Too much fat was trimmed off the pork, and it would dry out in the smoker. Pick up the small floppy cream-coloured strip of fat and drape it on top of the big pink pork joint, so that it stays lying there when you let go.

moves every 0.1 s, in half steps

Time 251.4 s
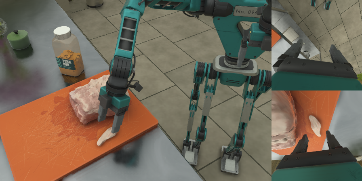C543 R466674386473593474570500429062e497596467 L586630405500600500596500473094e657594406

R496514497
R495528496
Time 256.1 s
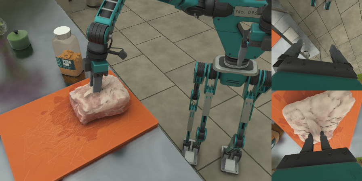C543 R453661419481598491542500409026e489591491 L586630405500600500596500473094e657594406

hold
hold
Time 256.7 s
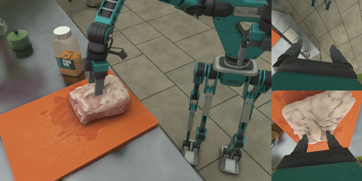C543 R453661419481598491542500409062e489591492 L586630405500600500596500473094e657594406

R503488501
R509474504
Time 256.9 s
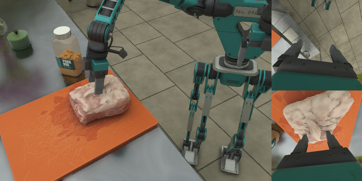C543 R454659420481598491542500409062e489591492 L586630405500600500596500473094e657594406

R517456514
R525442525
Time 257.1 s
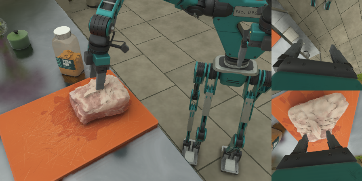C543 R456654421480598491542500409062e490589494 L586630405500600500596500473094e657594406

R537436537
R544436546
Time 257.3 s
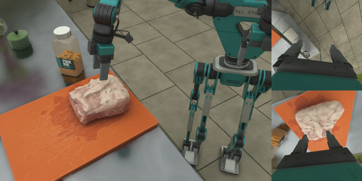C543 R460647426480598490542499409062e491586500 L586630405500600500596500473094e657594406

R542448550502500499500
R537462546
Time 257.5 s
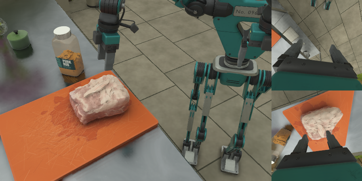C543 R465641431480598491542500409062e491585507 L586630405500600500596500473094e657594406

R529478534
R517488522
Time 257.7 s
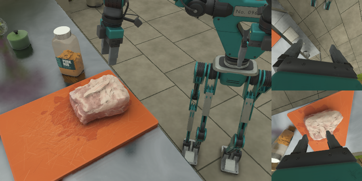C543 R467639434481598491542500409062e491585512 L586630405500600500596500473094e657594406

R509494511
hold
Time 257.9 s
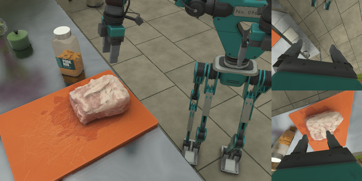C543 R468638436481598491542500409062e491585513 L586630405500600500596500473094e657594406

hold
hold
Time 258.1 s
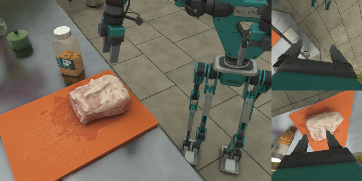C543 R468639436481598491542500409062e491585513 L586630405500600500596500473094e657594406

hold
hold
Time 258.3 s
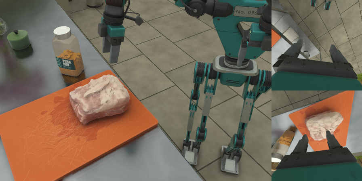C543 R468639436481598491542500409062e492585513 L586630405500600500596500473094e657594406

hold
hold
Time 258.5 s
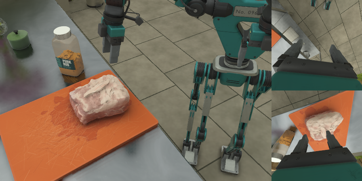C543 R468639436481598491542500409062e492585513 L586630405500600500596500473094e657594406

hold
hold
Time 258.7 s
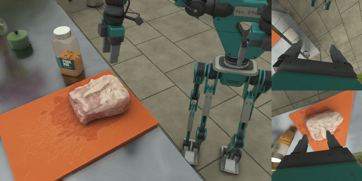C543 R468639436481598491542500409062e492585513 L586630405500600500596500473094e657594406

done
